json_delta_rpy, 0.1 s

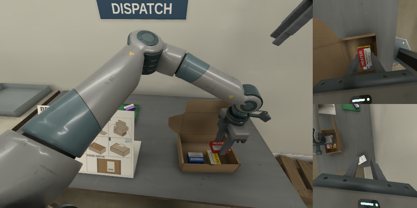R 784 -202 504, 23 32 -92, 97 0 25, 44. L 535 -115 119, -1 1 -100, -94 -34 0, 43. Base. Head 20 39. Camera 138 27 621, 72 27 -63, 35 -94 0

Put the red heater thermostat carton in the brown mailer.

{"right": {"position": {"x": -0.2, "y": 0.3, "z": 0.2}}, "left": {"rotation": {"roll": -0.1, "pitch": -0.1, "yaw": 0.0}, "grip": 0.30}}
